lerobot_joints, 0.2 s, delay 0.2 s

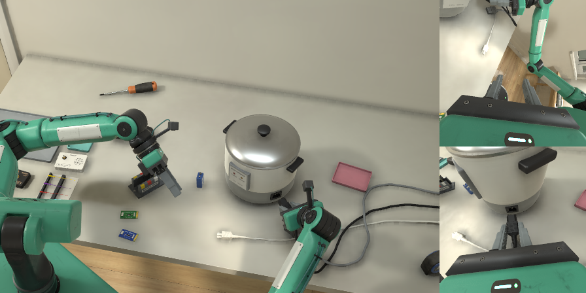R joints 42 8 -8 77 53 -86 130, 761 -120 77, 34 70 -63, 91 -42 2, 25. L joints 69 49 -60 114 110 -65 -157, 523 87 219, -4 -77 -64, -56 -51 65, 45. Torso joints 555. Base. Camera -189 -648 1511, 52 43 -74, 65 -76 1
{"right_j1.pos": 42.3, "right_j2.pos": 7.5, "right_j3.pos": -7.7, "right_j4.pos": 76.7, "right_j5.pos": 53.4, "right_j6.pos": -85.6, "right_j7.pos": 130.0, "right_grip.pos": 22, "left_j1.pos": 68.6, "left_j2.pos": 49.1, "left_j3.pos": -60.0, "left_j4.pos": 113.5, "left_j5.pos": 109.8, "left_j6.pos": -64.9, "left_j7.pos": -157.3, "left_grip.pos": 41, "t1.pos": 555.3, "forward.pos": 0.0, "left.pos": 0.0, "turn_left.pos": 0.0}

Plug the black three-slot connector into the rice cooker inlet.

{"right_j1.pos": 42.0, "right_j2.pos": 5.8, "right_j3.pos": -8.7, "right_j4.pos": 73.9, "right_j5.pos": 51.2, "right_j6.pos": -82.7, "right_j7.pos": 130.4, "right_grip.pos": 0, "left_j1.pos": 68.6, "left_j2.pos": 49.1, "left_j3.pos": -60.0, "left_j4.pos": 113.5, "left_j5.pos": 109.8, "left_j6.pos": -64.9, "left_j7.pos": -157.3, "left_grip.pos": 41, "t1.pos": 555.4, "forward.pos": 0.0, "left.pos": 0.0, "turn_left.pos": 0.0}
